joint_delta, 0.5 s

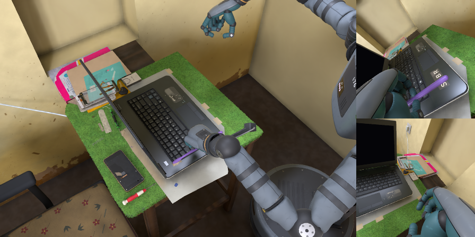R joints 79 60 -54 103 -101 85 -129, 485 -210 233, -9 31 -94, 99 -9 -13, 16, tips 17 25 106, 17 69 107, 6 43 74, -10 40 66, -21 39 60. L joints 41 44 -40 103 64 -63 -4, 486 116 67, 5 -11 -99, -72 69 -11, 0, tips 18 -35 106, 19 -55 107, 6 -45 63, -10 -43 56, -22 -42 51. Torso joints 598. Camera 449 668 959, 12 -58 -80, -98 -19 0

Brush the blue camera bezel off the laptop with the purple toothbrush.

R500500500500500500500501t500499500i500500500m500500499r500500499l500500500 L517495501501503483509499t501492496i501509495m500500500r500500500l500500500
